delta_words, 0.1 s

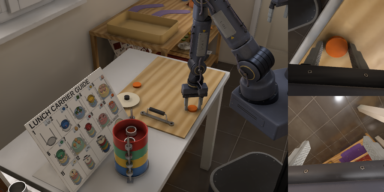R 711 640 1625, 0 100 0, -88 0 -48, 110. L 220 896 1175, 0 100 0, -100 0 -8, 53. Base. Camera 918, -1 58 82, 100 1 0

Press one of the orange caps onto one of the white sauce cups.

R right 0 L left 1 close 17 B500500500
